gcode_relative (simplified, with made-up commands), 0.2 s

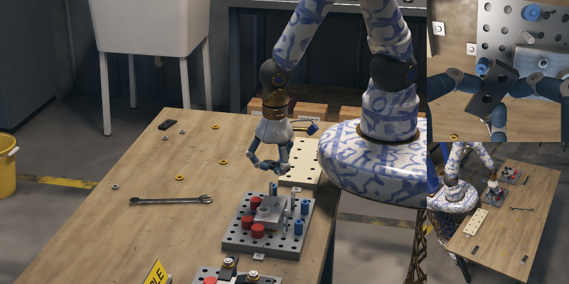R 315 191 117, 0 -2 -100, 39 92 -2, 28, tips 0 -27 133, 17 11 131, -16 11 131. Base. Camera 24 1698 944, 25 -86 -44, -96 -27 -2

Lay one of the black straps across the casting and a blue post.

G91 G1 X-21.4 Y49.2 Z-0.6 A0.0 B0.0 C8.7 S13.4
